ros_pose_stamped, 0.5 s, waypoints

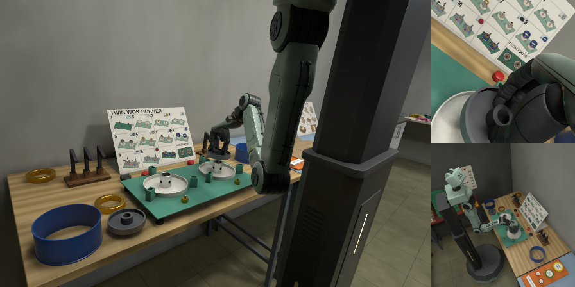R 451 -135 147, -1 0 -100, 100 1 -1, 26, tips 19 33 149, 31 77 150, 8 79 150, -13 52 68. Base. Camera -293 589 503, 70 -65 -30, -66 -75 10
pose: {position: {x: 0.4514, y: -0.1355, z: 0.1472}, orientation: {x: -0.704, y: -0.710, z: 0.003, w: 0.001}}
gripper: {position: 0.0262}
thumb: {thumb_x: 0.0192, thumb_y: 0.0328, thumb_z: 0.1488}
index: {index_x: 0.0312, index_y: 0.0774, index_z: 0.1501}
middle: {middle_x: 0.0079, middle_y: 0.0787, middle_z: 0.1496}
ring: {ring_x: -0.0133, ring_y: 0.0515, ring_z: 0.0679}
base: {forward: 0.0000, left: 0.0000, turn_left: 0.000}

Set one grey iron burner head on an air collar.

pose: {position: {x: 0.4505, y: -0.1361, z: 0.1219}, orientation: {x: -0.704, y: -0.710, z: 0.003, w: 0.002}}
gripper: {position: 0.0114}
thumb: {thumb_x: 0.0214, thumb_y: 0.0549, thumb_z: 0.1427}
index: {index_x: 0.0289, index_y: 0.0639, index_z: 0.1456}
middle: {middle_x: 0.0074, middle_y: 0.0696, middle_z: 0.1458}
ring: {ring_x: -0.0132, ring_y: 0.0516, ring_z: 0.0679}
